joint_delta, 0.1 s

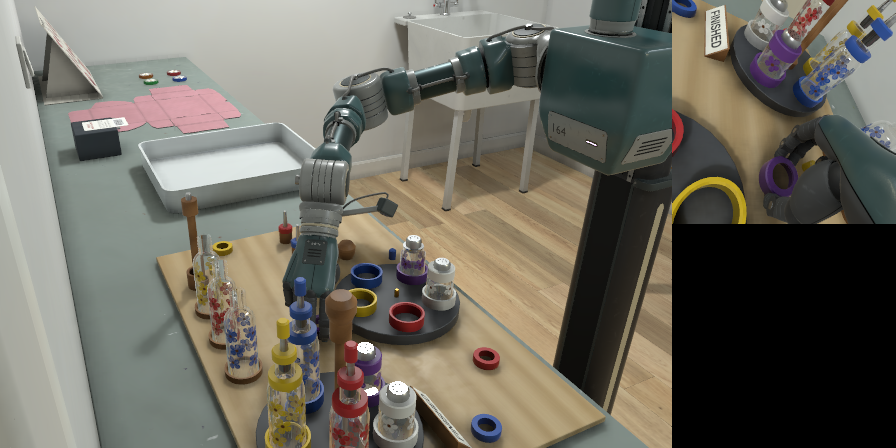R joints 74 26 -86 82 75 -48 1, 609 43 38, 0 0 -100, 58 81 -1, 36, tips 15 21 124, 24 72 125, 5 72 125, -10 40 63, -21 39 57. Torso joints 618. Base. Camera 930 747 621, -39 -79 -47, -90 44 0

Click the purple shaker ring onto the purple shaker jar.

R522526509561483469559485t502527492i498484496m501485496r500500497l500500498
